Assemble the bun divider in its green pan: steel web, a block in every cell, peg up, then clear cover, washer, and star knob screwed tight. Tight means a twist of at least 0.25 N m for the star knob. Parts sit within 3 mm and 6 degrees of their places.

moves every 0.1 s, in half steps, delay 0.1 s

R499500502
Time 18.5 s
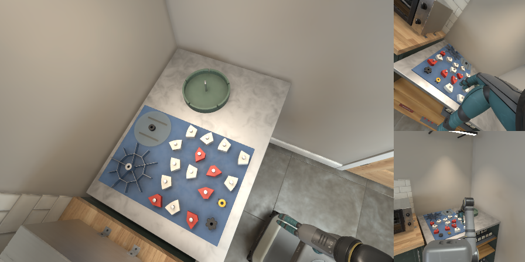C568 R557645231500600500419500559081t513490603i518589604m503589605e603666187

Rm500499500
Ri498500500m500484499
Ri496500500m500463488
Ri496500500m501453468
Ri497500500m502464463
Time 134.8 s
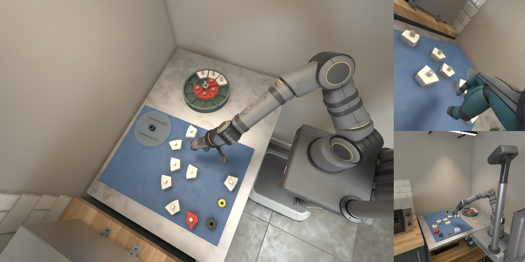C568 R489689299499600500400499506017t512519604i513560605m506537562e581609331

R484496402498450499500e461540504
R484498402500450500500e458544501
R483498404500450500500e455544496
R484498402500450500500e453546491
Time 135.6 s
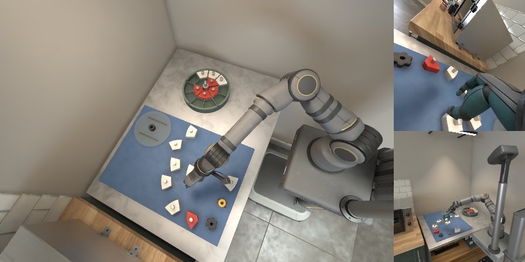C568 R483688267500600500413500451017t512519604i513560605m506537562e567623329

R483498398500452500500
R482498387499454502500
R481502378499458502500e444556421
R483508385499470502500
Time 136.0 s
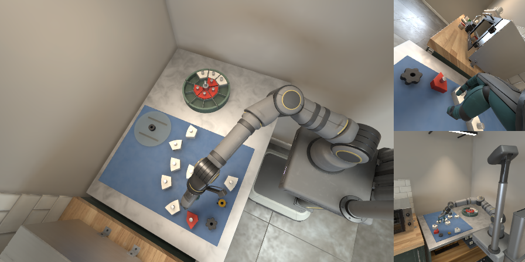C568 R481688249500600500429501430017t512519604i513560605m506537562e558631321

R487516405500482500500
R492520442
R496520473
R500516494
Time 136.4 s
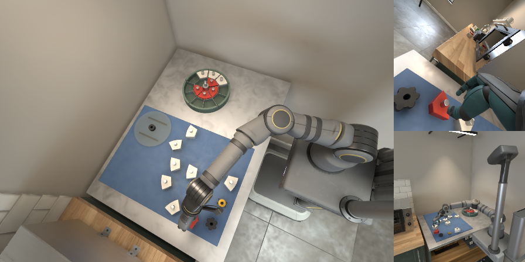C568 R478691234501600501437501422017t512519604i513560605m506537562e551638309

R502512501
R502508501
R501506503
hold
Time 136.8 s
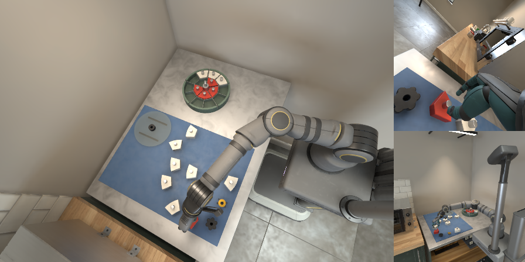C568 R478693234500600501437501422017t512519604i513560605m506537562e551639308

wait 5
R501496503
hold
hold
hold
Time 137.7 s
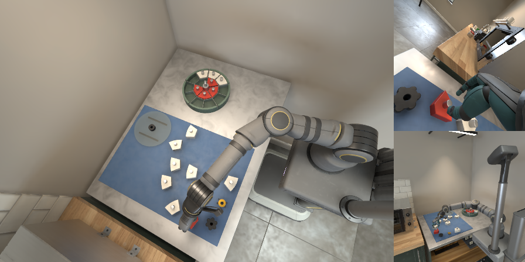C568 R478693234500600500437500422017t512519604i513560605m506537562e551639308

hold
R499514502
R499530502t500503500i500498500
R499538502t500505500i500495500
R499534502
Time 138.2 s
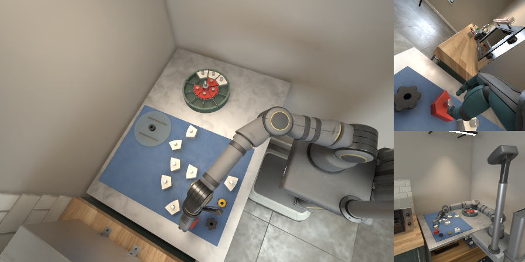C568 R478695234500600501437501422016t512520604i513559605m506537562e551639308

Rt500504500i500495500
Rt500504500i500495500
Ri500495500
Rt500504500i501495500
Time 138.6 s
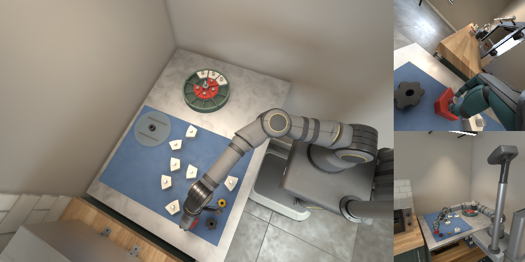C568 R478699234500600500437501422008t513525604i513554605m506537562e550641308

Rt500504500i501495500
R501500503t500503499i500497499
Rt501506498i501494497m500500498
Rm500500497
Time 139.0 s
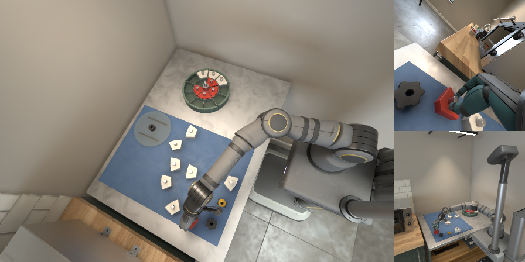C568 R478699234500600500437500422005t513527605i513551606m506537562e550641308

Rt501507498i501492498
R500494500m500500497
R499472502
R501446509m500500497
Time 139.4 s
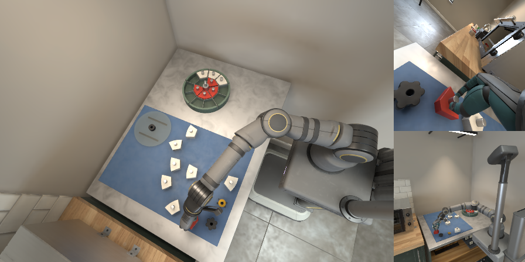C568 R478699234500600501437501422004t513527604i513550606m506537558e550641308

R503426541497504501500e516468535
R508422578498508499500e528464562
R509436614500516500500e540462583
R511454634500522500500e550464590
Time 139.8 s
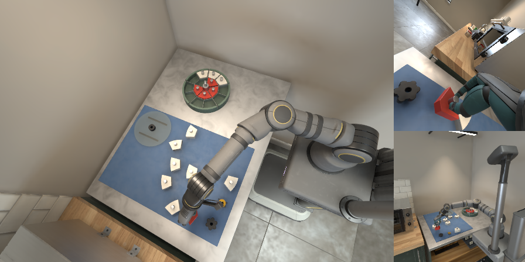C568 R478689241500600500435500424004t513527604i513550606m506537556e552637312

R512470643500528500500e559466591
R513478645500532500500e563466584
R515480648501536498500e567468577
R513480647501536498500
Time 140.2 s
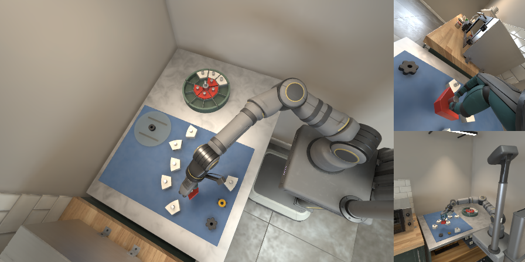C568 R480683264499600500424499435004t513527604i513550606m506537556e561631327

R513482647501538498500
R513482647501538498500
R513482645501538498500e565480545
R513482645500536500500
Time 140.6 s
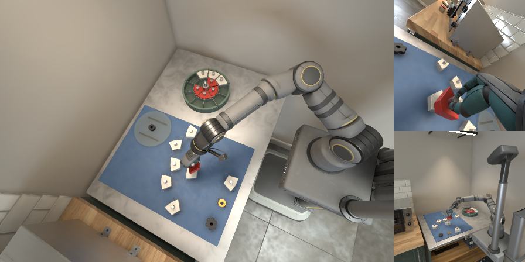C568 R482681288500600500412500453004t513527604i513550606m506537556e573626337

R513480647500536500500
R513482647500536500500
R513482647501536498500e549492524
R513482645501538498500e543496523
